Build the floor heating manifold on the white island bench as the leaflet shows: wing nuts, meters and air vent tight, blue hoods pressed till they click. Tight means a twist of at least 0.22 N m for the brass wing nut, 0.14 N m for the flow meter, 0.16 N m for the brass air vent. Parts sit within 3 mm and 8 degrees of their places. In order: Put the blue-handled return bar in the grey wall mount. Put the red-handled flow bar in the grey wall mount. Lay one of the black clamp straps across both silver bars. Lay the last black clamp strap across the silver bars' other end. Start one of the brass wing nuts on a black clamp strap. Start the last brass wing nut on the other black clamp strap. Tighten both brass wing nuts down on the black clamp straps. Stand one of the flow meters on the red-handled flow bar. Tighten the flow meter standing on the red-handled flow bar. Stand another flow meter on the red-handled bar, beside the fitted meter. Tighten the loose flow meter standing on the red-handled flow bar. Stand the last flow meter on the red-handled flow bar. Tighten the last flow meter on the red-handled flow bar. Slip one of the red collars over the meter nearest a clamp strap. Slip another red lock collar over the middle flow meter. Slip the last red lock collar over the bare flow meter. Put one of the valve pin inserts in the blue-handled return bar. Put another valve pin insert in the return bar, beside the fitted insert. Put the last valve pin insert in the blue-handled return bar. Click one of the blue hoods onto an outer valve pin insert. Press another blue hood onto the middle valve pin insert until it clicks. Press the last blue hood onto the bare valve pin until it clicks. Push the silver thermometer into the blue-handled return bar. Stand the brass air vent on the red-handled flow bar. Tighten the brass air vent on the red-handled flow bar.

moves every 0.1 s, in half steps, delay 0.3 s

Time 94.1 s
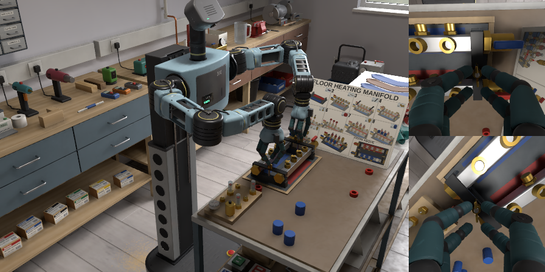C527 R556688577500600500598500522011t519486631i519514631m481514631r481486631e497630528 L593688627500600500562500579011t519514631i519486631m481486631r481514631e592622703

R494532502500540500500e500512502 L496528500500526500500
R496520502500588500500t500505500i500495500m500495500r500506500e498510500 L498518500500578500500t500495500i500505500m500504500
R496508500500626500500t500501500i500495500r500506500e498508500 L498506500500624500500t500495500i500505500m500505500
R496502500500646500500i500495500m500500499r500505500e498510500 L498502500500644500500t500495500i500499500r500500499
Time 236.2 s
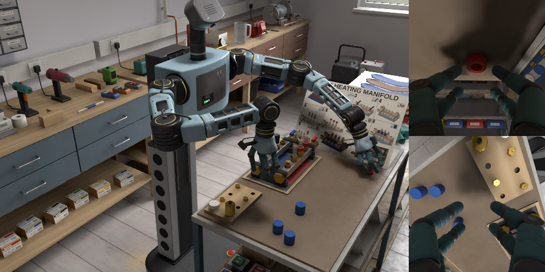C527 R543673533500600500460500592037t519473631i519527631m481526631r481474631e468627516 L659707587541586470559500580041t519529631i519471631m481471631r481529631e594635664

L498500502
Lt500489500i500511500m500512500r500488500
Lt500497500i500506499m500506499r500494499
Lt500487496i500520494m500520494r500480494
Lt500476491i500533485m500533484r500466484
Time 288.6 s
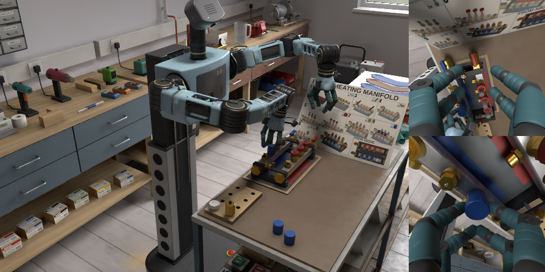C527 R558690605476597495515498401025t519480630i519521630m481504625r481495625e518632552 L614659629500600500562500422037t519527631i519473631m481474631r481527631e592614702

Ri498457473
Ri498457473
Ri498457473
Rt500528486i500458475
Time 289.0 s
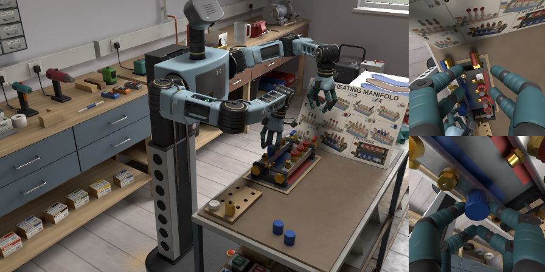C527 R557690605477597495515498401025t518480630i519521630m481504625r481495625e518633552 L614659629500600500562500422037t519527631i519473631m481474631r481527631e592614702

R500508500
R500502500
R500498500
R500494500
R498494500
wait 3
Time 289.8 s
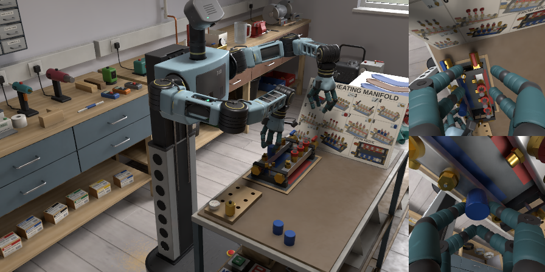C527 R557690605476597495515498401025t518480629i519522631m481504625r481495625e518632552 L614659629500600500562500422037t519527631i519473631m481474631r481527631e592614702

Rt500515495i500476491m500488493r500512493
R500498500t499500500i500499500m500499500r500499500
Rt500498500i500502500m500502500r500498500
R500500500t500496499i500504499m500504500r500496500
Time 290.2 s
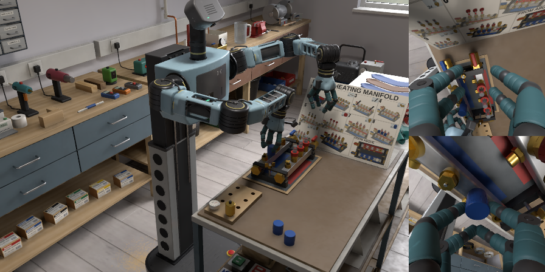C527 R557690605476597495515498401025t518480630i519522631m481505625r481494625e518632552 L614659629500600500562500422037t519527631i519473631m481474631r481527631e592614702

Rt501493500i500507499m500514502r500488502
Rt501491501i500507500m500517504r500484504
R496500498t500496501i500503500m500517504r500484504
Rt500499501m500512503r500489503
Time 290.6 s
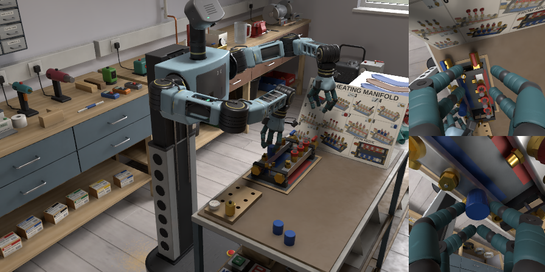C527 R558690605476597495515498401034t518476629i519526631m481509626r481490626e518632552 L614659630500600500562500422037t519527631i519473631m481474631r481527631e592614702

Rm500507502r500493502
Ri500499500m500504501
hold
R498494500t500498500i500501500m500503500r500497500
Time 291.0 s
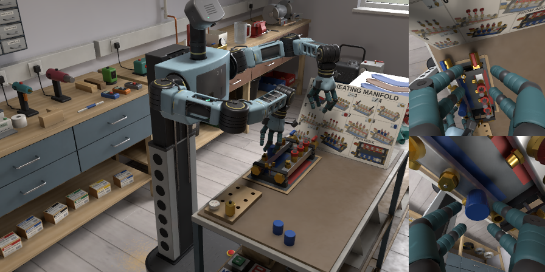C527 R558690605476597495515498401042t518472631i519530631m481526630r481474630e518632552 L614659629500600500562500422037t519527631i519473631m481474631r481527631e592614702

R496466496500504500500
R495438484500510498500
R494426444500534492500
R493434400500562488500
R492456360500586486500
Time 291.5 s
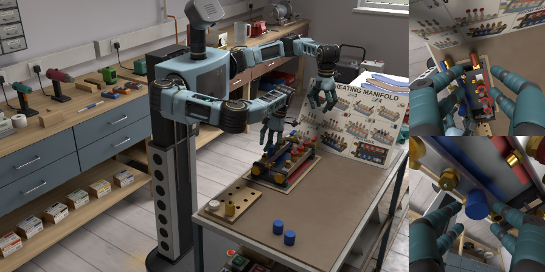C527 R558688605476597495514498401044t518470631i519530631m481529631r481471631e518631551 L614659630500600500562500422037t519527631i519473631m481474631r481527631e592614702

R489478340502598486500
R491498332504604488500
R489512330506604490500
R489522332508604492500
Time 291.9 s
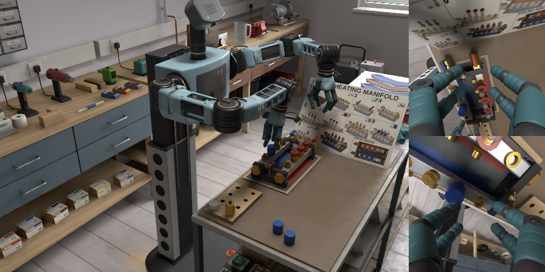C527 R557678590482598502481498402044t518470631i519530631m481529631r481470631e507627536 L614659630500600500562500422037t519527631i519473631m481474631r481527631e592614702

R489528332510604494500
R489532332514604498500
R491536332516604501500
R491540334520602503500
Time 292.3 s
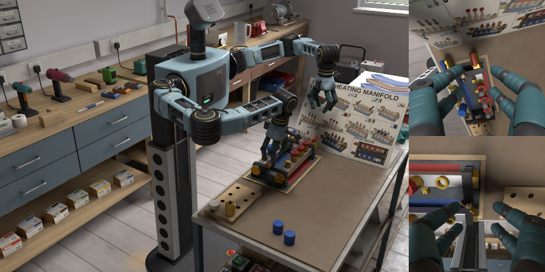C527 R556680563493599513431504428044t518470631i519530631m481529631r481470631e489630523 L614659629500600500562500422037t519527631i519473631m481474631r481527631e592614702

R491544336520600505500
R489546340522596507500
R491546350522590509500
R490540372520576509500
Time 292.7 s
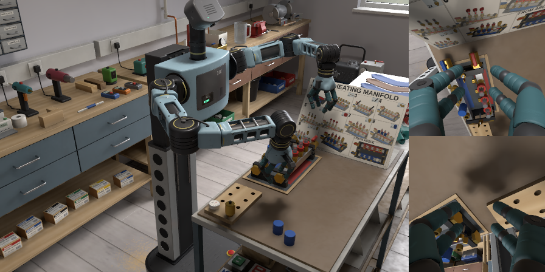C527 R556686537503597525403508477044t518470631i519530631m481529631r481470631e476633518 L614659629500600500562500422037t519527631i519473631m481474631r481527631e592614702

R493532402516560507500
R496520442510536506500
R497510474504518502500
hold
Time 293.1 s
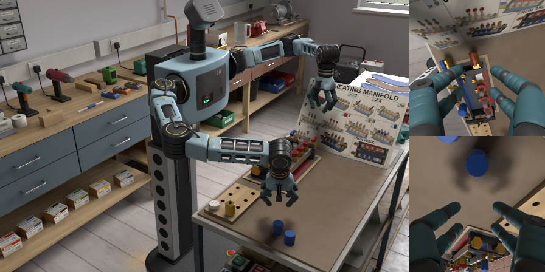C527 R554693514511593534403503526044t518470631i519530631m481529631r481470631e475636518 L614659629501600500562500422037t519527631i519473631m481474631r481527631e592614702

R498500500
hold
hold
R500520500
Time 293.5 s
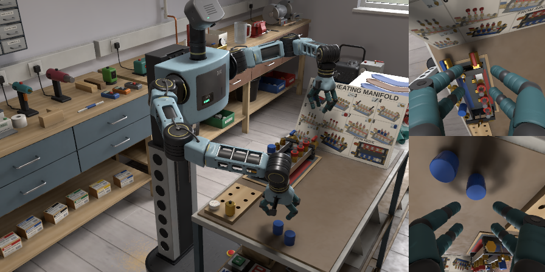C527 R554695509514592535407500537044t518470631i519530631m481529631r481470631e475637518 L614659629500600500562500422037t519527631i519473631m481474631r481527631e592614702

R502540500498500502500
R502554502
R500552502t500506500i500495500m500495500r500506500
R498536502t500512500i500489500m500489500r500512500
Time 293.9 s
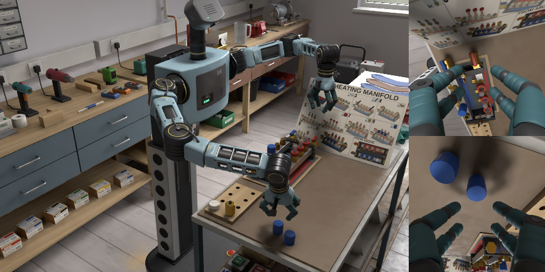C527 R554697508514593535407500537044t518470631i519530631m481529631r481470631e476637519 L614659629500600500562500422037t519527631i519473631m481474631r481527631e592614702

R498522502i500489500
Rt500502500i500495500m500496500r500504500
Rt500507498i500488497m500489497r500511497
Rt500517493i500472488m500475489r500525488
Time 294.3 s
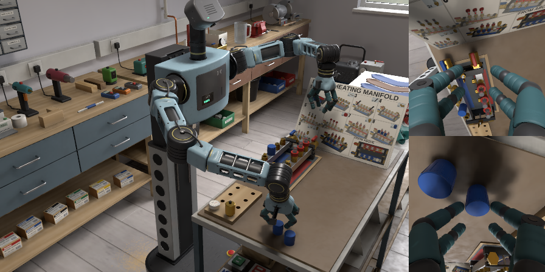C527 R555704508513593535407499537029t518479631i519524631m481522631r481479631e478640520 L614659629500600500562500422037t519527631i519473631m481474631r481527631e592614702

R498502500t500528486i500459477m500463478r500537477
Ri500460477m500470481r500530481
Rt500528486i500457475m500476484r500524484
Rr500523485
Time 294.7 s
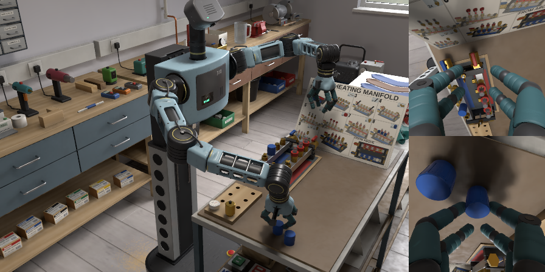C527 R555704508513593534407500537026t518480630i519522631m481506625r481495625e478640520 L614659629500600500562500422037t519527631i519473631m481474631r481527631e592614702

Ri500457474
R498484512500502498500
R503454534500504500500
R508428568500508500500
R515416608500514500500
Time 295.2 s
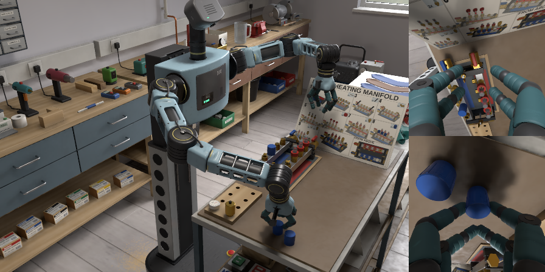C527 R555704508513593534407500537025t518481630i519522631m481505625r481495625e478640520 L614659629500600500562500422037t519527631i519473631m481474631r481527631e592614702

R518420639500518500500e482468489
R523428659500522500500e496472494
R523438669500522502500
R524446675502524502500
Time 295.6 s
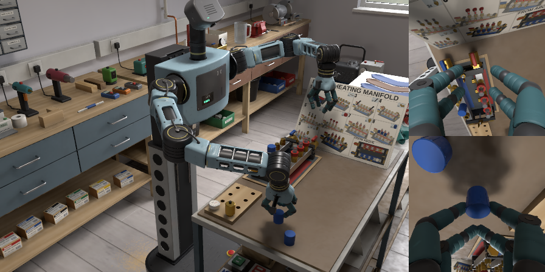C527 R557695519515593533409500542025t518481630i519522631m481505625r481495625e473636518 L614659629500600500562500422037t519527631i519473631m481474631r481527631e592614702

R524454677502524502500
R524460679502524500500t500527488i500458475m500477485
R526466681502524500500
R526470681502524500500
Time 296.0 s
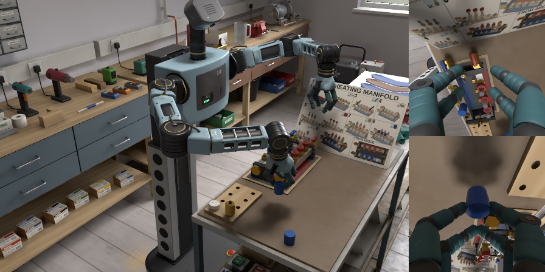C527 R561685545518594529415500553025t518481630i519522631m481505625r481495625e476633518 L614659629500600500562500422037t519527631i519473631m481474631r481527631e592614702

R526474681502524500500
R526478681502524500500
R524484681504524498500
R524490679504524498500t500526488i500459476m500478485r500522485e609484583
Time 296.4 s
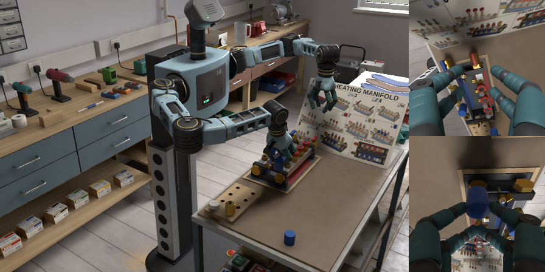C527 R565680573522594527423500564025t518481630i519522631m481505626r481495625e488631523 L614659629500600500562500422037t519527631i519473631m481474631r481527631e592614702

R521502665504522498500e597490585
R516516640502518498500
R511520600502512498500
R506516556
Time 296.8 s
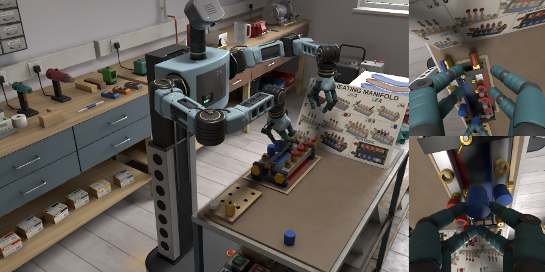C527 R570677602525594525432499573025t518481630i519522631m481505626r481495625e505629534 L614659629500600500562500422037t519527631i519473631m481474631r481527631e592614702

R501508524
hold
hold
hold
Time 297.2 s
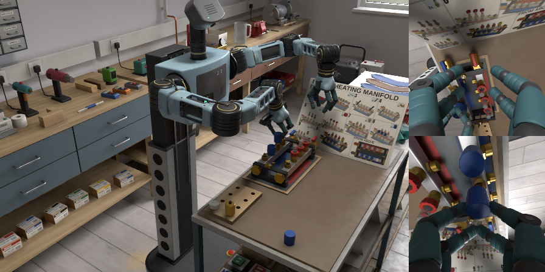C527 R573680617527593523437499578025t518481630i519522631m481505626r481495625e512630542 L614659630500600500562500422037t519527631i519473631m481474631r481527631e592614702

R496506500502500498500
R494512498504500496500
R494518498506500496500
R494520498
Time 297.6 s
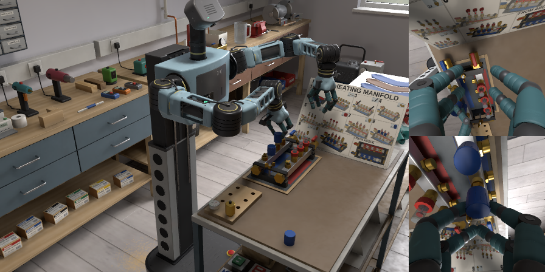C527 R573680618528593524437499578025t518481630i519522631m481505626r481495625e513630543 L614659629500600500562500422037t519527631i519473631m481474631r481527631e592614702

R496520498502500498500
R498520500
R498514500
R498508500
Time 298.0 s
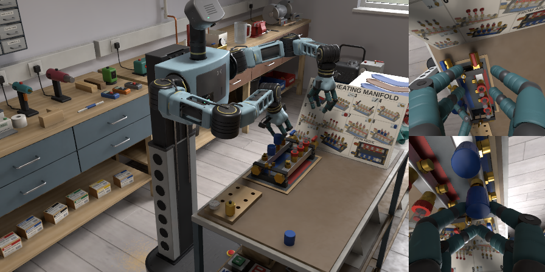C527 R572683618529592526437498578025t518481630i519522631m481505626r481495625e511632541 L614659629500600500562500422037t519527631i519473631m481474631r481527631e592614702

hold
R496502500
R496502500
R494502500
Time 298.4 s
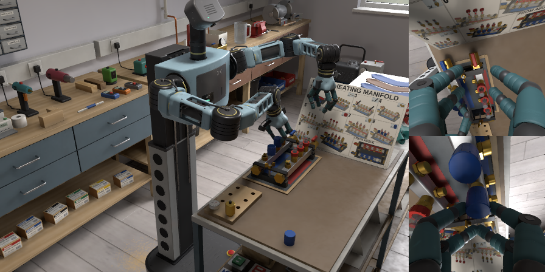C527 R572686618530592526437498578025t518481630i519522631m481505626r481495625e511633541 L614659630500600500562500422037t519527631i519473631m481474631r481527631e592614702

R496502498
R496504498
hold
R498502500
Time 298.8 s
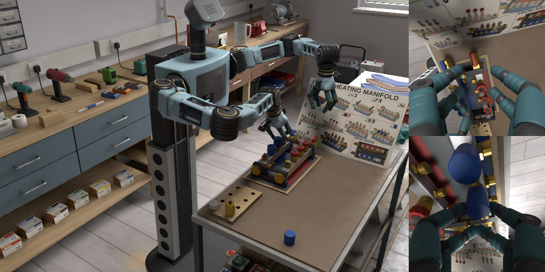C527 R572686618530592526437499578025t518481630i519522631m481505626r481495625e511633541 L614659630500600500562500422037t519527631i519473631m481474631r481527631e592614702

R498502500t501525489i499459476m500478486r500521486
hold
hold
hold
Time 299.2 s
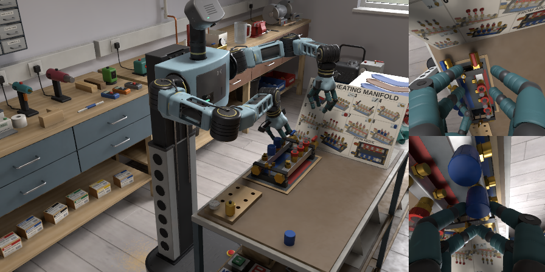C527 R572686617530592526437499578025t518481630i519522631m481505626r481495625e511634541 L614659629500600500562500422037t519527631i519473631m481474631r481527631e592614702

R496506500
R496512500
R496518500
R498520498
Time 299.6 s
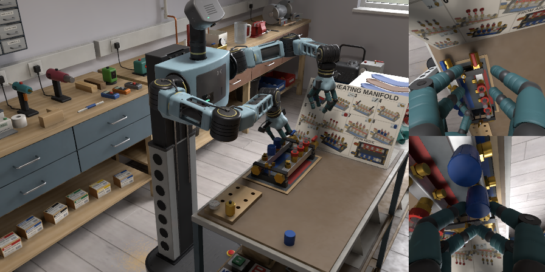C527 R572687618530592526437499578025t519481630i519522631m481505626r481495625e511634541 L614659630500600500562500422037t519527631i519473631m481474631r481527631e592614702

R498518498
R498518498
hold
hold
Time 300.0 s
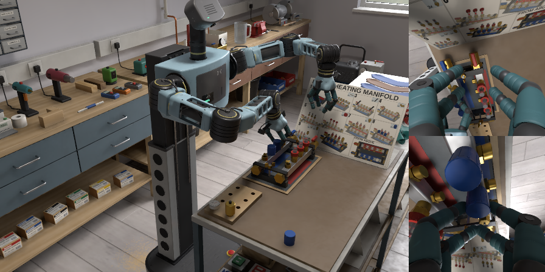C527 R572689618530592526437498578025t519481630i519522631m481505626r481495625e511635541 L614659630500600500562500422037t519527631i519473631m481474631r481527631e592614702

Rt500527487i500460477m500478485
hold
hold
R498508500i500459477r500522485
R498500500
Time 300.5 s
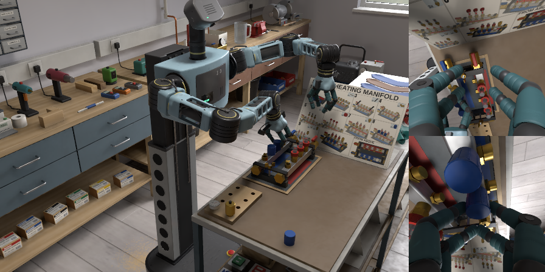C527 R572690618530592526437499578025t519481630i519522630m481505626r481495625e511635542 L614659630500600500562500422037t519527631i519473631m481474631r481527631e592614702

R498496500
R498492500
hold
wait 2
R496496500t500514495i500477491m500488493r500512493
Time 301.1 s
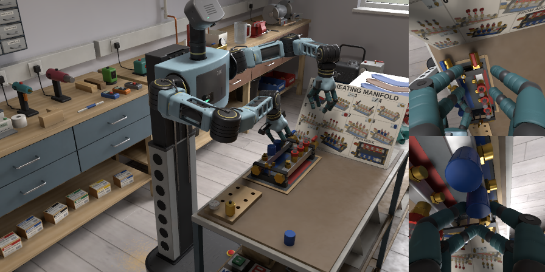C527 R572689618529592526437498578025t519481630i519522631m481505626r481495625e511635542 L614659629500600500562500422037t519527631i519473631m481474631r481527631e592614702

R496498500t499500500i500500499m500501500r500501500
Rt500498500i500502500m500502500r500498500
Rt500496500i500504500m500504500r500496500
Rt500492500i500507500m500513502r500486502
Rt500491501i500507500m500516504r500483504
Rt500495501i500503500m500516504r500484504
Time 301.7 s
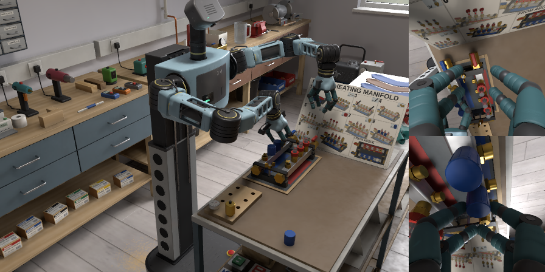C527 R572689618530592526437498578030t519479630i519525631m481508626r481494626e511635541 L614659629500600500562500422037t519527631i519473631m481474631r481527631e592614702

Ri500499500m500511503r500488503
Ri500498500m500507501
Rm500504501r500495501
R496480494
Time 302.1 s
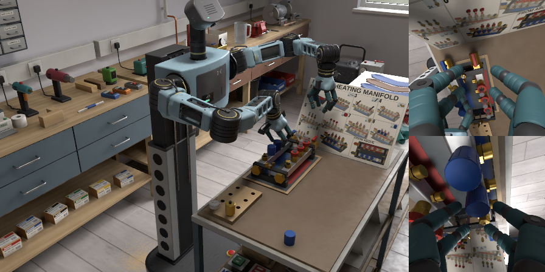C527 R572689618530592526437499578043t519471631i519530631m481523630r481478630e511635541 L614659630500600500562500422037t519527631i519473631m481474631r481527631e592614702

R495448484500502500500
R494426452500506500500t500499500i500501500m500502500r500498500
R491428406500512502500m500502500
R488448362498518502500r500498500
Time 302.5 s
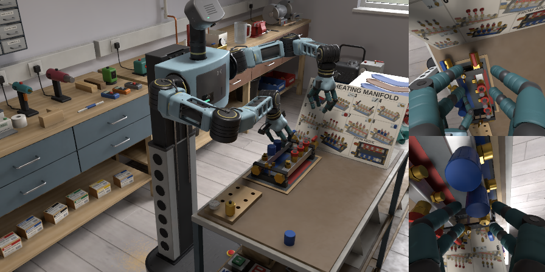C527 R572688617530592526437499578041t519471631i519529631m481528631r481472631e511634541 L614659630500600500562500422037t519527631i519473631m481474631r481527631e592614702

R485470332498520502500
R484490320498522502500
R484504316498522502500
R484512318498522502500
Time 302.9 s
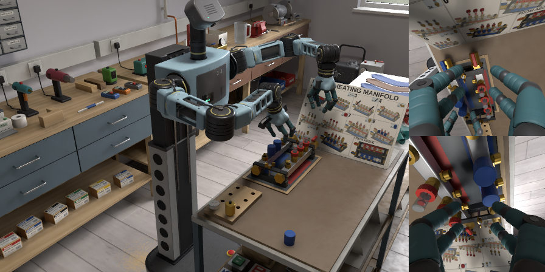C527 R571677603531592523443499582043t519470631i519529631m481529631r481471631e501630531 L614659630500600500562500422037t519527631i519473631m481474631r481527631e592614702

R484518318498522502500e407498455
R484524318498522502500e413502465
R484528318498524502500e421500472
R482530320498524500500e431506480
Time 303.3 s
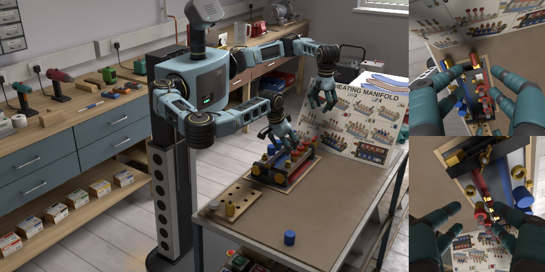C527 R569678574533592519453498588043t519470631i519529631m481530631r481470631e485630521 L614659629500600500562500422037t519527631i519473631m481474631r481527631e592614702

R482532320496524500500
R484534320496522500500
R484538322496522500500
R484540322498522500500
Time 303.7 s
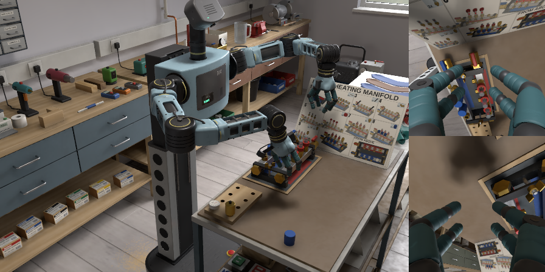C527 R567682545534593515464498593043t519470631i519529631m481530631r481470631e473631517 L614659629500600500562500422037t519527631i519473631m481474631r481527631e592614702

R484542324498524498500
R485540336498522498500
R487536358498520498500
R491528396
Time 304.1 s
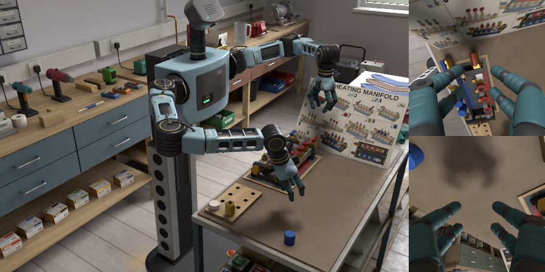C527 R565688517535593510475499597043t519470631i519529631m481530631r481470631e469633517 L614659629500600500562500422037t519527631i519473631m481474631r481527631e592614702

R494516440
R497508474496504500500
hold
hold
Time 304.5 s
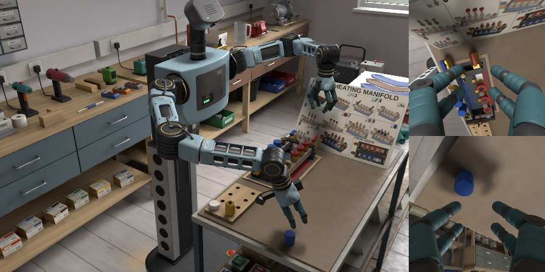C527 R564694495537593507484499599043t519470631i519529631m481530631r481470631e471635517 L614659629501600500562500422037t519527631i519473631m481474631r481527631e592614702

hold
hold
hold
R498498504
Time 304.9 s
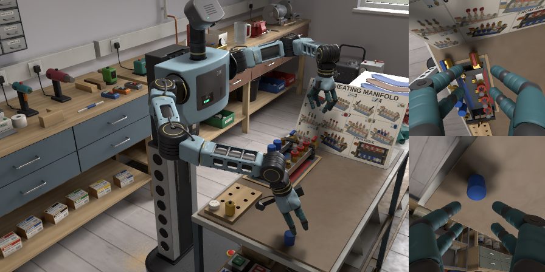C527 R563694493537593505485500599043t519470631i519529631m481530631r481470631e472635517 L614659629500600500562500422037t519527631i519473631m481474631r481527631e592614702

hold
R498496504
hold
hold
hold
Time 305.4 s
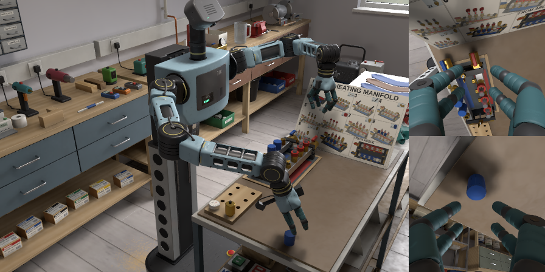C527 R564694493537593505485500599043t519470631i519529631m481530631r481470631e472635517 L614659629500600500562500422037t519527631i519473631m481474631r481527631e592614702

R498522500
R498542500500500498500
R498556500
R498552500t500506500i500494500m500494500r500505500
R498538500t500512500i500488500m500488500r500512500
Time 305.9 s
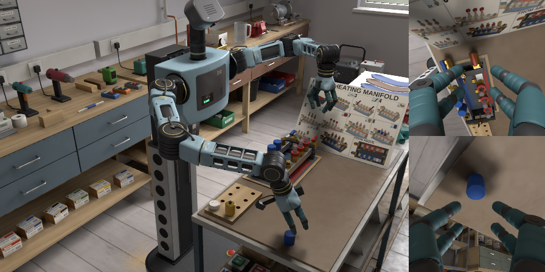C527 R564696493537593505486500599043t519470631i519529631m481530631r481470631e472636518 L614659629500600500562500422037t519527631i519473631m481474631r481527631e592614702

R498522500t500512500m500488500
Rt500503499i500496499m500496499r500504499
Rt500511495i500481493m500483493r500516494
Rt500522490i500466483m500470484r500529485
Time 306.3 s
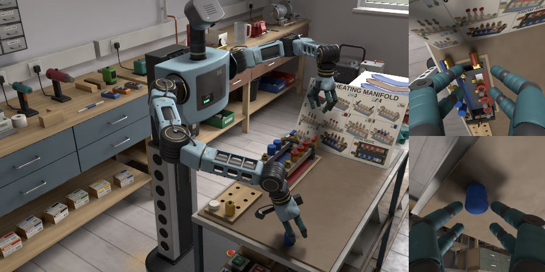C527 R564703493538593505485500599030t519477631i519524631m481523631r481476631e473639518 L614659629500600500562500422037t519527631i519473631m481474631r481527631e592614702

Rt500528486i500459476m500464477r500536478
Rt500526487m500476484r500525484
Rt500528487i500458475m500478486r500523486
hold
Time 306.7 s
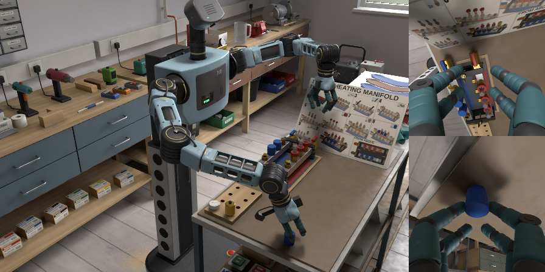C527 R564704493538593505486500599026t519479630i519522630m481505625r481494625e473639518 L614659629500600500562500422037t519527631i519473631m481474631r481527631e592614702

hold
hold
hold
hold
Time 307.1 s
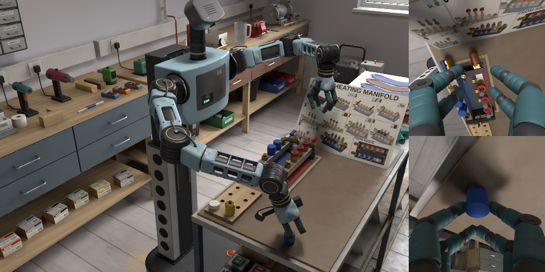C527 R564704493538593505486500599026t519480629i519522630m481504625r481494625e473639518 L614659629500600500562500422037t519527631i519473631m481474631r481527631e592614702

hold
hold
hold
hold
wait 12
